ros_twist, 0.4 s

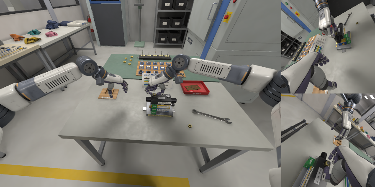R 560 -100 123, -1 0 -100, 18 98 0, 15, tips 17 26 106, 17 68 108, 7 44 74, -10 40 66, -21 39 59. L 577 102 129, 0 0 -100, -49 87 0, 71, tips 15 -4 125, 21 -89 126, 4 -89 126, -12 -90 122, -28 -92 108. Base. Head -2 43. Camera 133 -4 534, 73 -3 -68, -4 -100 0

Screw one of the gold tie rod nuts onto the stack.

right_twist: {linear: {x: -0.003, y: 0.002, z: 0.000}, angular: {x: 0.00, y: -0.01, z: 2.04}}
right_gripper: {position: 0.015}
right_thumb: {thumb_x: 0.000, thumb_y: 0.000, thumb_z: 0.000}
right_index: {index_x: 0.000, index_y: 0.000, index_z: 0.000}
right_middle: {middle_x: 0.000, middle_y: 0.000, middle_z: 0.000}
right_ring: {ring_x: 0.000, ring_y: 0.000, ring_z: 0.000}
right_little: {little_x: 0.000, little_y: 0.000, little_z: 0.000}
left_twist: {linear: {x: 0.000, y: 0.000, z: 0.000}, angular: {x: 0.00, y: 0.00, z: 0.00}}
left_gripper: {position: 0.071}
left_thumb: {thumb_x: 0.000, thumb_y: 0.000, thumb_z: 0.000}
left_index: {index_x: 0.000, index_y: 0.000, index_z: 0.000}
left_middle: {middle_x: 0.000, middle_y: 0.000, middle_z: 0.000}
left_ring: {ring_x: 0.000, ring_y: 0.000, ring_z: 0.000}
left_little: {little_x: 0.000, little_y: 0.000, little_z: 0.000}
cmd_vel: {linear: {x: 0.000, y: 0.000}, angular: {z: 0.000}}
head: {pan: 0.00, tilt: 0.00}
